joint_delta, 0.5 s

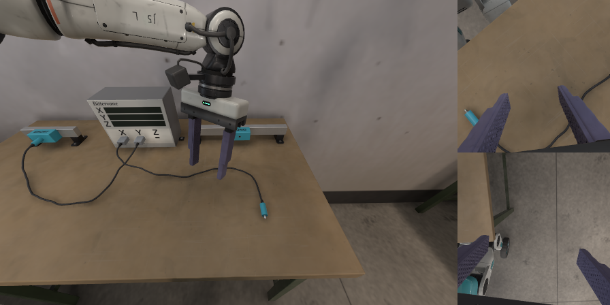R joints 150 0 126 44 26 115 142, 428 -411 415, 0 0 -100, 0 -100 0, 128. L joints 125 20 -116 90 -48 92 37, 406 110 134, -24 11 -97, 36 93 2, 70. Torso joints 293. Base. Head 10 42. Camera 152 14 418, 73 13 -67, 17 -98 0

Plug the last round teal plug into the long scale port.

R500500500501500500500500 L441348493380590410771500 B500500500
